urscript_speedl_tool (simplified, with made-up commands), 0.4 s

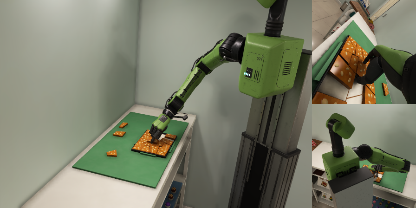R 45 733 1389, -34 94 0, -45 -17 -88, 33, tips 14 11 124, 16 75 126, 6 43 68, -10 41 60. Base. Camera 1618, 3 36 93, 100 -7 0

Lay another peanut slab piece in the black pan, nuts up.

speedl(in_tool([-0.022, 0.009, -0.055, 0.09, 0.29, -0.04]), a=5)
rq_move(145)
set_thumb([0.002, -0.002, 0.000])
set_index([-0.001, 0.021, 0.000])
set_middle([0.000, 0.000, 0.010])
set_ring([0.000, -0.002, 0.010])
set_base([0.000, 0.000, 0.000])
